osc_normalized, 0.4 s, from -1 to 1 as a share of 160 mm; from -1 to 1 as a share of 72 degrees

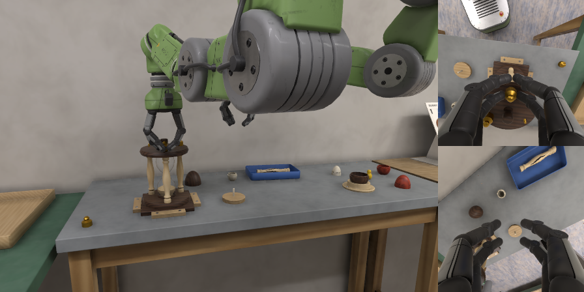R 592 -175 227, 0 1 -100, -82 -58 0, 32, tips 19 -24 146, 18 24 146, -18 24 146, -18 -23 146. L 544 115 189, 0 -1 -100, 31 95 -1, 0, tips 19 10 144, 18 -6 143, -18 -17 146, -18 17 146. Base. Camera -131 440 334, 79 -58 -20, -60 -80 -1

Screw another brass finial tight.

[0.000, 0.000, 0.000, 0.000, 0.000, 0.000, 0.49, 0.000, 0.000, 0.000, 0.000, 0.000, 0.000, 0.000, 0.000, 0.000, 0.000, 0.000, 0.000, 0.069, 0.061, -0.003, 0.000, 0.001, -0.669, 1.00, 0.000, -0.032, -0.012, 0.000, 0.048, -0.019, 0.000, 0.047, -0.020, 0.000, -0.046, -0.018, 0.000, 0.000, 0.000]
